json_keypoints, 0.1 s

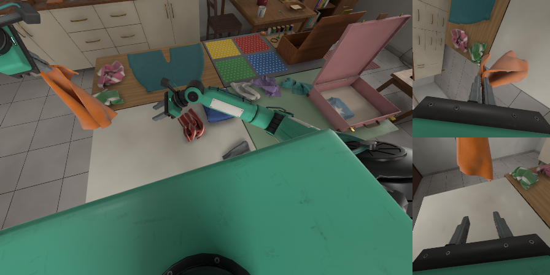R 550 77 1007, 18 84 -51, 98 -18 5, 50. L 598 308 1248, 57 11 -82, -80 -13 -58, 4. Base. Head -18 62. Camera 117 -18 1497, 44 -14 -88, -30 -95 0
{"right": {"points": [528.5, -24.5, 1067.7, 515.3, 82.9, 1005.1, 584.0, 70.5, 1008.2]}, "left": {"points": [529.8, 295.4, 1346.1, 588.3, 306.5, 1241.2, 608.0, 309.8, 1255.3]}, "base": [0.0, 0.0, 0.000], "head": [-0.310, 1.081]}

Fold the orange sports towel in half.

{"right": {"points": [514.9, -7.7, 1067.8, 505.3, 100.0, 1005.2, 573.5, 85.2, 1008.3]}, "left": {"points": [535.2, 292.6, 1344.3, 591.0, 317.0, 1240.4, 607.2, 320.0, 1251.8]}, "base": [-0.1, 0.0, 0.000]}
